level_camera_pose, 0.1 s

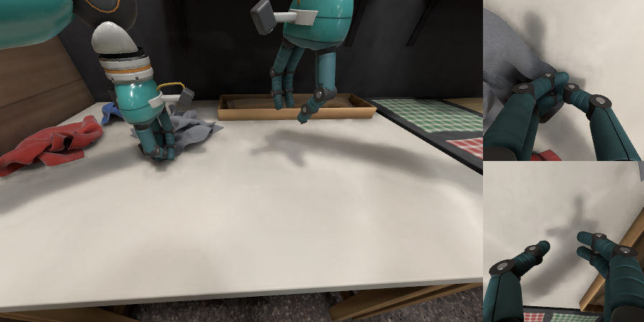R 91 107 273, 0 100 10, -39 -9 92, 36, tips 0 -27 146, 12 26 147, -12 26 147. L -161 206 266, 0 100 2, 6 2 -100, 0, tips 0 -4 142, 12 -1 145, -12 4 142. Base. Head -3 40. Camera 223, 0 64 77, 100 0 0
R523527318500600510461491592036t500500500i500500500m500500500 L460552317500600502506502400000t500500500i500500500m500500500 B500500500 E500500

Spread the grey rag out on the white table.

R523527318500600510461491592037 L460551316t500482488i500516491m500510494 E501499
